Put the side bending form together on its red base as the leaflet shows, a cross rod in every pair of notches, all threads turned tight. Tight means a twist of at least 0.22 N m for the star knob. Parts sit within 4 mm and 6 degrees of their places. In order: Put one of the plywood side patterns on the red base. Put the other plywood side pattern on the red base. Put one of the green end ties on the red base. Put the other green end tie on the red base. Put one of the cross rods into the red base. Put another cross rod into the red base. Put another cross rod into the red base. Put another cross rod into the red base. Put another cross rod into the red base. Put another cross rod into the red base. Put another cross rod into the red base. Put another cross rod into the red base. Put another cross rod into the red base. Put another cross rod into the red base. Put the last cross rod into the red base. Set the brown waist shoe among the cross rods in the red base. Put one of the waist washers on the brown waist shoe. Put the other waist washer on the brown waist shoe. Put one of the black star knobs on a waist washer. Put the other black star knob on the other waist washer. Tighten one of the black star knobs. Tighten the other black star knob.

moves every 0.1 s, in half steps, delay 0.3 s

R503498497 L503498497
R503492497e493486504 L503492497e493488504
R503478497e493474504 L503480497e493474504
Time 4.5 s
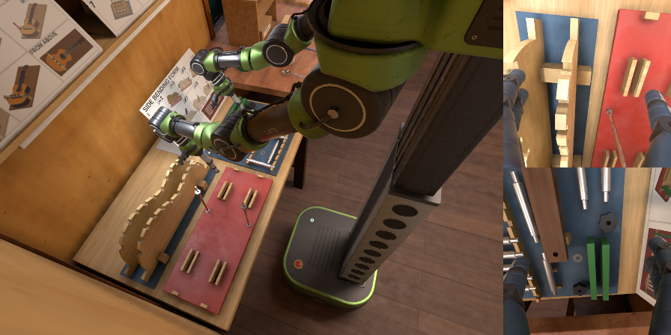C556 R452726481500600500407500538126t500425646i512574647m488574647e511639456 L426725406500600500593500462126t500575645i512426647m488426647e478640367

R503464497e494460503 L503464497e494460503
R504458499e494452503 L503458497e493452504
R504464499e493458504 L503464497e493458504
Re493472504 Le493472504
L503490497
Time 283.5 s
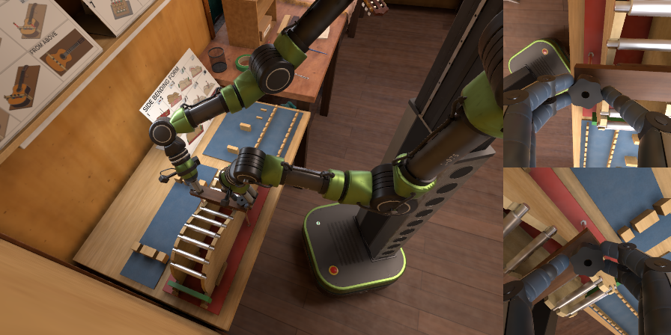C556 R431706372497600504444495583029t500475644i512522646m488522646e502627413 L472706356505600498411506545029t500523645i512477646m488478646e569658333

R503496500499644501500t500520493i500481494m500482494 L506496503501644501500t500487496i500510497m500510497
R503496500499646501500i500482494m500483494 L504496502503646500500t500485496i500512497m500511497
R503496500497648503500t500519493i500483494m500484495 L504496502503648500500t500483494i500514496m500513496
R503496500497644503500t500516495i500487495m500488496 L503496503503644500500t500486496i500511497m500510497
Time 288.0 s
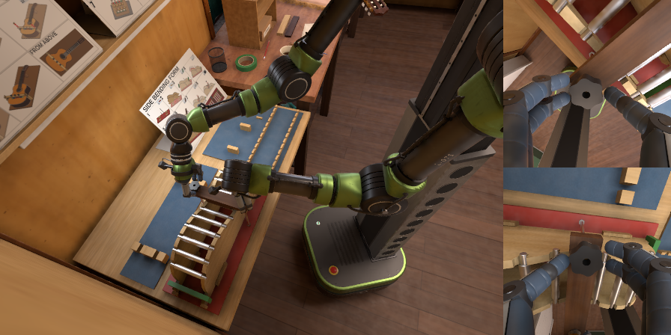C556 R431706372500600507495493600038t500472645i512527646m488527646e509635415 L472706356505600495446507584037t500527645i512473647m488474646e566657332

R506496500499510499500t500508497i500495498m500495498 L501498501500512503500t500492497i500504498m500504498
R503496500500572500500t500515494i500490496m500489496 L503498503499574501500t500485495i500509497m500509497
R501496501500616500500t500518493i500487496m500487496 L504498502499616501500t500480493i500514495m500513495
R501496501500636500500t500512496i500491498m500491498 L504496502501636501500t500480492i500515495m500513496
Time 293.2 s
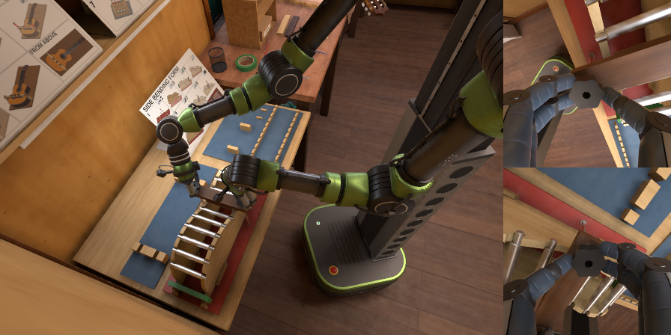C556 R431707372500600506497494600027t500477644i512521646m488522646e512638416 L472707356503600494447507585027t500523644i512479646m488480646e564657332

R503496500498614504500t500506499i500495499m500495499 L504496502503614497500t500494499i500505499m500505499
R501496499498574504500t500499500i500501500m500501500 L504496502503574497500t500501500i500500499m500499500
R504496499500538503500t500498500i500502500m500502500 L503496503501538499500t500502500i500498500m500499500
Rt500497500i500503500m500503500 L503498503t500503500i500498500m500498500
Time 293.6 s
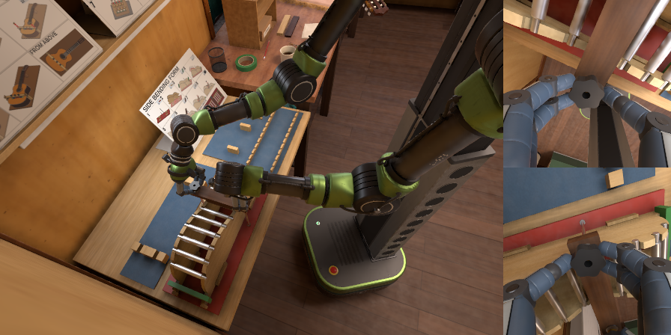C556 R431707372505600504568493573027t500477644i512521646m488521646e521644416 L472707356498600494523506597027t500523644i512479647m488480646e555654333

R501496499501506501500t500497500i500503500m500503500 Lt500504500i500498500m500498500
L501498501t500501500i500499499m500498499
Rt500499500
Rt500501500
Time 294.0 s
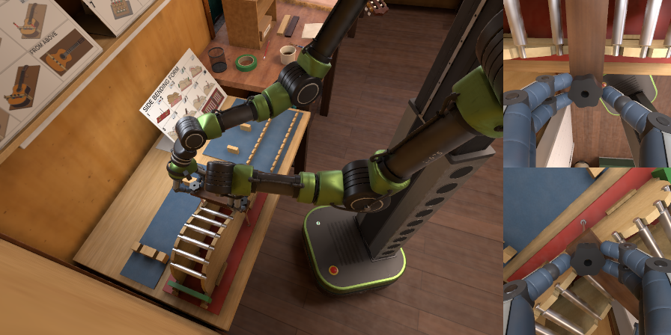C556 R431706372505600502584495555033t500474645i512524647m488524647e522644416 L472706356498600496546505589033t500526645i512475647m488477647e552653333

hold
hold
R506498500500456500500 L503498500500456500500
R506500500500412500500 L500498500500412500500
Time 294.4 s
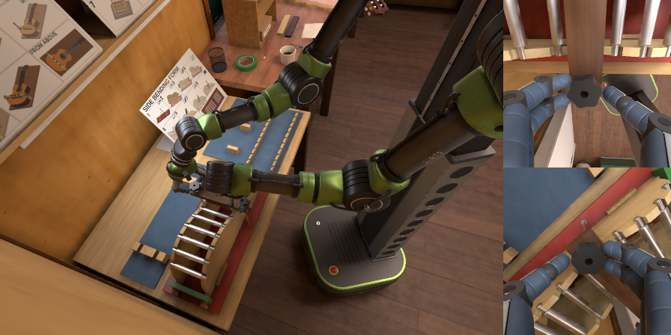C556 R431706372504600503584495554036t500473645i512525647m488526647e522644416 L472706356498600496546505589035t500526645i512474646m488475646e552653333

R506498500500374500500t500499500i500502500m500502500 L500500500500374500500
R504498499499358501500t500498500 L500500500500358500500t500501500i500498500m500498500
R501498499497350500500 L500498500501350501500m500498501
R503496497497348500500t500502501i500496500m500496500 L501498501501348501500t500499501i500502501m500502501
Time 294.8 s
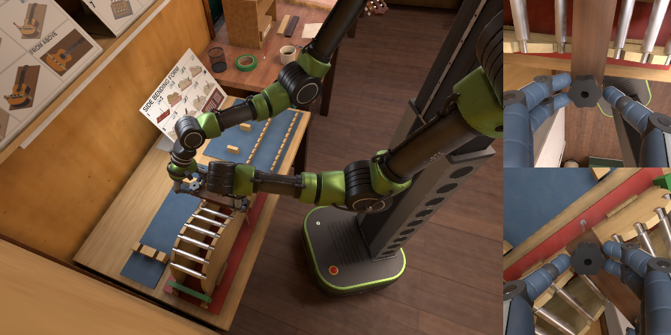C556 R431707372504600505567494574035t500473645i512525647m488526647e520643417 L472706356499600494521506598035t500526645i512474646m488475646e556654332

R501496499496346498500t500504501i500495500m500495500 L500498500500348503500t500497501i500504501
R503496497496352498500i500495500m500495500 L500498500501354504500m500504500
R504494499496392498500t500505500i500496500m500496500 L499496501501394504500t500501500i500505500m500504500
R506494497496446498500t500505498i500497499m500497499 L500498503501446504500t500494498i500503499m500504499
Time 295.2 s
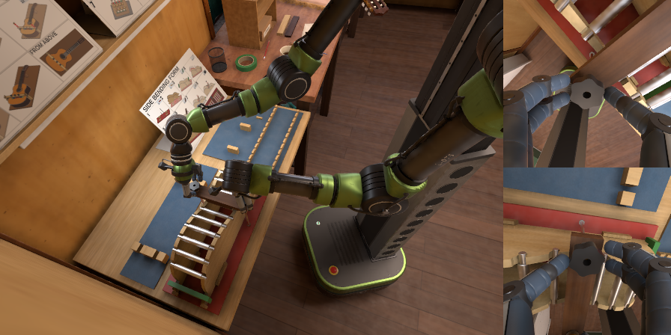C556 R431707372499600507493493599036t500472645i512525647m488526647e509635415 L472707356505600495444507582036t500527645i512474646m488474647e566657332

R506496500499518499500t500511496i500493498m500493498 L503498503500518503500t500487495i500508497m500508497
R503496500500578500500t500514494i500489496m500490496 L506498503499578501500t500482493i500512495m500512495
R503496500500618500500t500512496 L506498503500618500500m500512496
R503496500500638500500t500514495i500488496m500487496 L506496503501638501500t500482494i500513496m500513496
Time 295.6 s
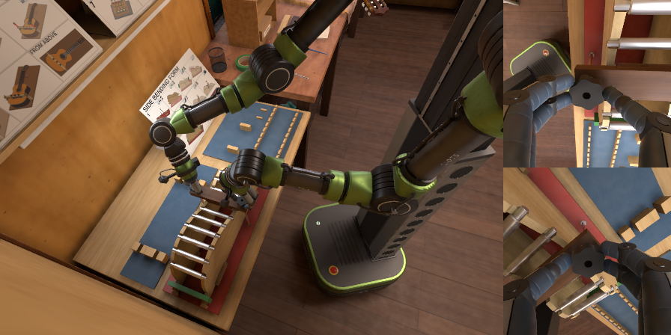C556 R431707372497600504443495582030t500476646i512523647m488523647e502627413 L472707356505600498410506542030t500525645i512478647m488478646e570658333

R503494500499644501500m500488497 L506496503503646500500t500480493i500514496m500514496
R503494500499646501500t500517494i500487496m500486496 L506496503503648500500i500515495
R503494500499646501500m500487496 L504496502503648500500i500514495
R503496500498642504500t500513496i500490497m500490497 L506496500503644500500t500485495i500512496m500511496
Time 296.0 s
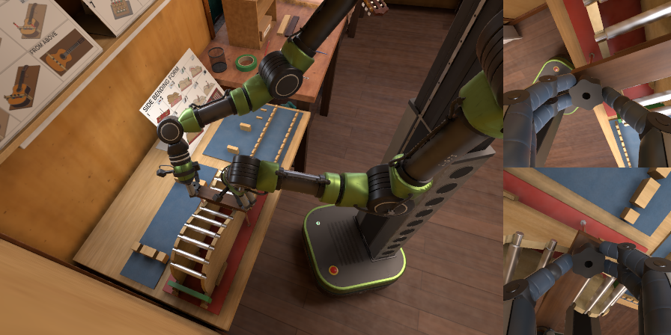C556 R431707372501600506499494600027t500477645i512521646m488522646e513638416 L472707356503600494449506586027t500523644i512479646m488480645e564657332

R503494500498610504500t500505499i500496499m500496499 L506496500503612500500t500494499i500505499m500505499
R503494500498570504500t500499500i500501500m500501500 L504496502503570497500t500501500i500499500m500499500
R504496499500532503500t500498500i500502500m500502500 L504496502t500502500i500498500m500498500
R503496497501502501500t500497500i500504500m500504500 L504496502500502497500t500503500i500497500m500497500
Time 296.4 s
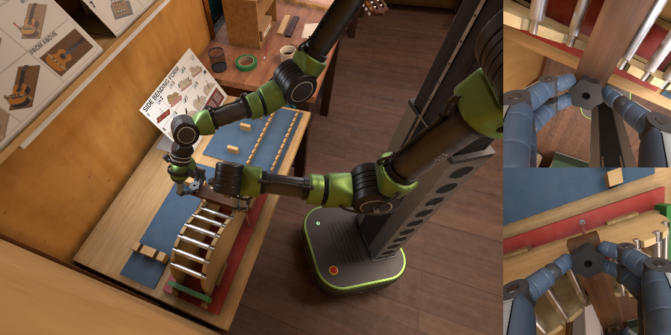C556 R431707372505600504570493571027t500476645i512521646m488521646e521644416 L472707356498600494524506597027t500523644i512479646m488479646e555654333

R503496497501456501500 L501498501500458500500t500503500
R503498500500412500500i500503500m500503500 L500498500500412500500t500502500
R503498500500378500500m500502500 L500500500500376500500t500500499
R503498500499360501500t500499500i500502500m500502500 L501498501500360500500t500499500
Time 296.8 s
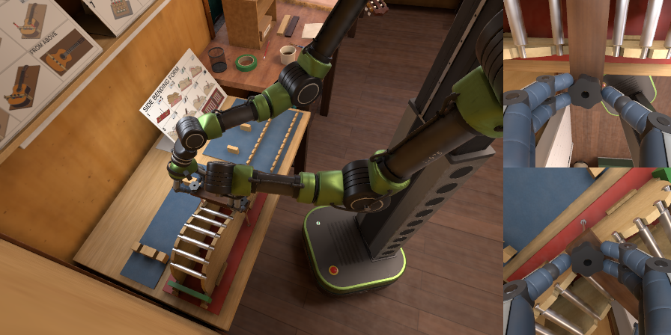C556 R431707372505600503582495558033t500473645i512524646m488524647e522644416 L472707356498600495542505591033t500526644i512476647m488476646e553653333

R501498499499352501500i500502500m500502500 L501498501501354501500t500500501i500498500m500498500
R501496499497350500500t500503500i500497500m500497500 L501496501500352503500t500500501i500503500m500502500
R501496499497350500500t500504500i500495500m500495500 L500498500500350503500t500497501i500504500m500504500
R504496499496356498500 L499498501501356504500t500496499i500504499m500504499
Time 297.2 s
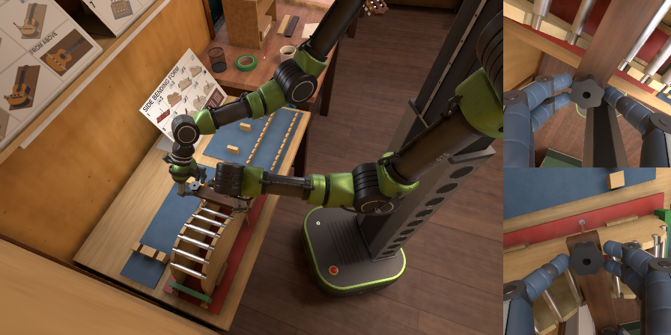C556 R431707372502600506532493595037t500472645i512526646m488527647e515640416 L472707356502600494480506598034t500526644i512475646m488476646e562656332

R506496497496394498500t500499500i500499500m500499500 L499498501501396504500t500486496i500510497m500510497
R506494497497446497500t500505499i500497499m500497499 L500498503501448504500t500478491i500515494m500515495
R504496499499518499500t500513496i500491497m500491497 L503496503501518501500t500481493i500513496m500513496
R503496500500578500500t500521492i500485495m500484495 L504496502501578501500t500486496i500512497m500512497
